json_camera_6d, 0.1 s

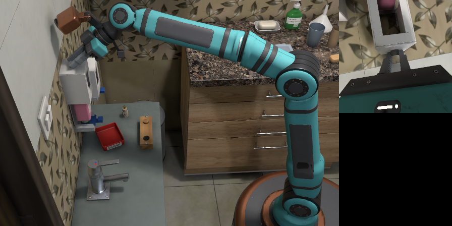R -311 -164 1252, -78 58 24, 31 68 -66, 21. Camera 1202, 0 -70 -72
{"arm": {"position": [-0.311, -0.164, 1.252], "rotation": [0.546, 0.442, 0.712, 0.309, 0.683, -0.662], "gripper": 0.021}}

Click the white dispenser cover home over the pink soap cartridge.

{"arm": {"position": [-0.311, -0.159, 1.257], "rotation": [0.546, 0.442, 0.711, 0.309, 0.683, -0.662], "gripper": 0.000}}
